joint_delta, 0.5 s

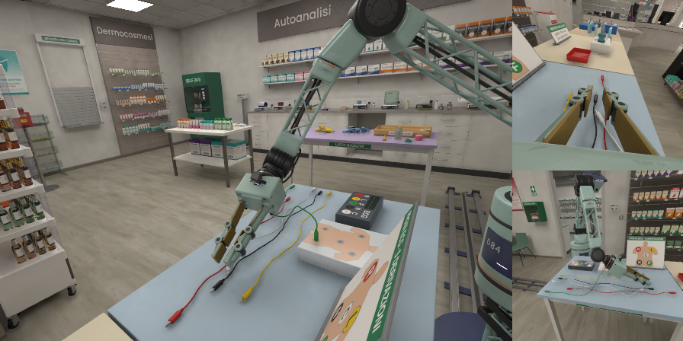R joints 4 52 100 98 54 32, 976 201 68, 43 77 -47, 87 -49 0, 28. Torso joints 89. Camera 849 729 451, 7 -95 -30, -100 -5 -6

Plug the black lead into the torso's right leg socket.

R485527494543493467500
